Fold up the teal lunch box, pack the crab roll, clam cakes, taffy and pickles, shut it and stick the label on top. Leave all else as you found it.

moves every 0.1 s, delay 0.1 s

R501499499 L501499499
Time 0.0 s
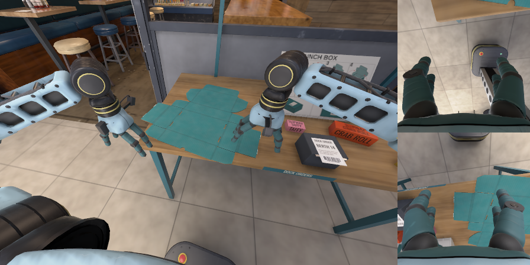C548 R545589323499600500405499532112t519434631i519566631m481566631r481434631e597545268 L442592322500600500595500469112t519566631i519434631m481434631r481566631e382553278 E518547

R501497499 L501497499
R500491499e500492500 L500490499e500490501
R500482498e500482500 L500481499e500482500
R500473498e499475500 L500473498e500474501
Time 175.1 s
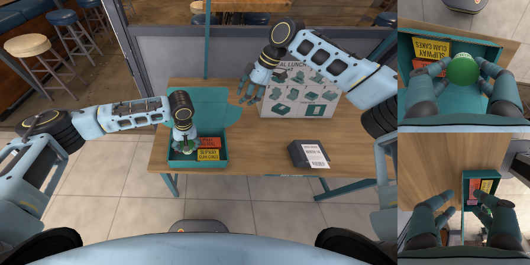C555 R543593356474597499499499400033t519476631i519524631m481524631r481476631e596550291 L487628323500600500401500486038t519525631i519471631m481472631r481526631e415569295 E500554

hold
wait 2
R499499499 L498499499
R498499499
hold
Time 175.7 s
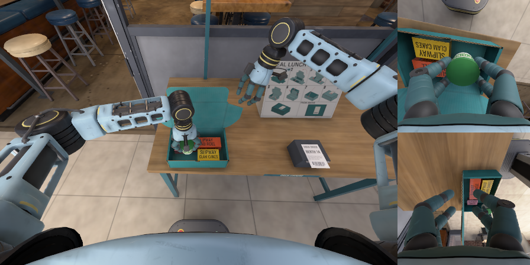C555 R543593356474597499499499400033t519476631i519524631m481524631r481476631e596550291 L486628323500600500401500486038t519525631i519471631m481472631r481526631e415569295 E500554

hold
hold
hold
L498513500
L496527500
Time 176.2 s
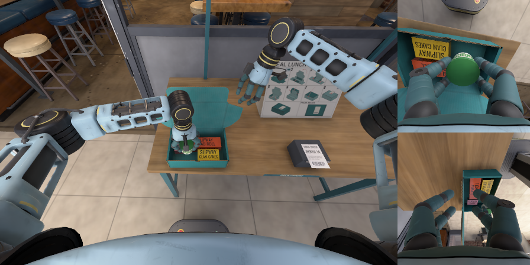C555 R542593356474597499499499400033t519476631i519524631m481524631r481476631e595550291 L486628323500600500401500486038t519525631i519471631m481472631r481526631e415569295 E500554

L496538500
L498541499
L499538499
L500531499500500500500
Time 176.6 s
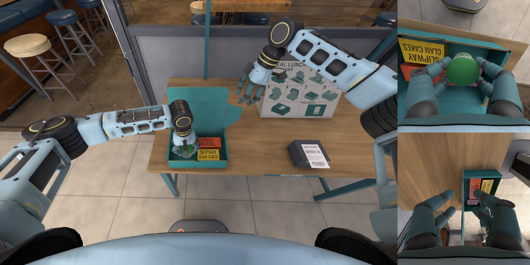C555 R542593356474597499499499400033t519476631i519524631m481524631r481476631e596550291 L485639324500600500401500486038t519525631i519471631m481472631r481526631e415574294 E500554

L499524499
L499518498
L499515499
L500513499
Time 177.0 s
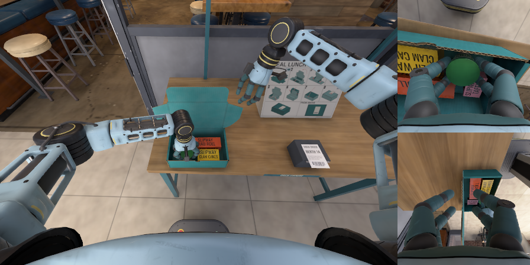C555 R542593356474597499499499400033t519476631i519524631m481524631r481476631e595550291 L485649324500600500401500486038t519525631i519471631m481472631r481526631e417578293 E500554

L500509499
R500499499
hold
hold
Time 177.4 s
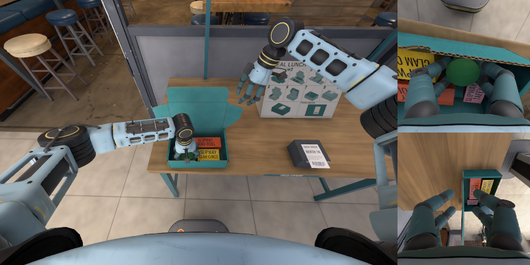C555 R542593356474597499499499400033t519476631i519524631m481524631r481476631e595550291 L485653324500600500401500486038t519525631i519471631m481472631r481526631e418579292 E500554

hold
R498499499 Lt500496499i500507499m500507499r500493498
R498499500500501500500 Lt500499500i500499500m500499500r500499500
R498499500 Lt500502500i500498500m500498500r500502500
L499498499t500504500i500496500m500496500r500504500
